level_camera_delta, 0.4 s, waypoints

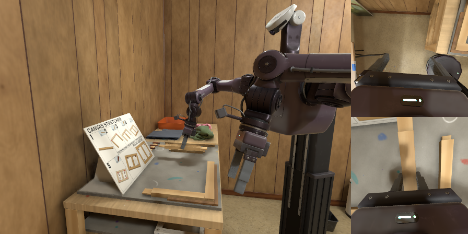R 45 350 1078, -27 96 6, 19 0 98, 35. L 148 232 447, -32 94 -14, 16 19 97, 110. Base. Camera 444, 0 17 99, 100 0 0

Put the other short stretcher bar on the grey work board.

R486541440500500501465 L500500500500500500500 B500500501
